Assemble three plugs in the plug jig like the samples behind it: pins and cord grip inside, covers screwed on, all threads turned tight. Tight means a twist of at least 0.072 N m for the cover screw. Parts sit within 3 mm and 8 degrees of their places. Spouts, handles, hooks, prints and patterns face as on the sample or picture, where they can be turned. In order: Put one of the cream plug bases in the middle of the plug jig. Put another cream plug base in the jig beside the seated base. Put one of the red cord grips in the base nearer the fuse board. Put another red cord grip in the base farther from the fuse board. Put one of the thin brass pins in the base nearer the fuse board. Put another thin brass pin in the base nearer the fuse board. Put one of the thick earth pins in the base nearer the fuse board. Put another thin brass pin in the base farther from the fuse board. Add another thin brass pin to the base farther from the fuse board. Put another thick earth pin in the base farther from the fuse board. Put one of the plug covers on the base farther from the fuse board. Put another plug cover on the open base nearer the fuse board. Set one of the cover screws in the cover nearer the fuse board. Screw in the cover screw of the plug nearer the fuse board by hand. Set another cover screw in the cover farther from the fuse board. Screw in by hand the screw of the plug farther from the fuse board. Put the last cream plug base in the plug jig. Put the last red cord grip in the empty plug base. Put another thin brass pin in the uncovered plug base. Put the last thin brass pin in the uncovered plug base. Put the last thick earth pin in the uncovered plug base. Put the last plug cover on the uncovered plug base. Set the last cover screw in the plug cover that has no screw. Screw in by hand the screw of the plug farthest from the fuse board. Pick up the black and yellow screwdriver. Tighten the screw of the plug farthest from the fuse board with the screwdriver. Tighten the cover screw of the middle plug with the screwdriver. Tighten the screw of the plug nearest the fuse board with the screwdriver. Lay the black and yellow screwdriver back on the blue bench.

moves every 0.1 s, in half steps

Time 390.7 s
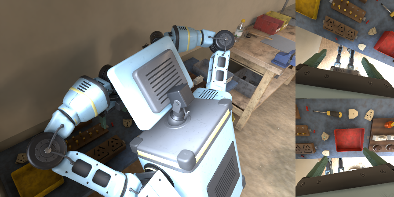C543 R519671478500600500561500579110e596614480 L477666396500600500560500580110e439628330

hold
hold
R502498503
R508498507500502500500
R511496512501506502500
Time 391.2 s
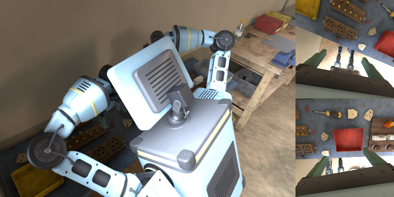C543 R520671479500600500562500579110e596615481 L477666396500600500560500580110e439628330

R515496514501506502500e519498496
R520494517503508500500e522498493
R526494521503510500500e528502494
R531494524502510503500e534504495
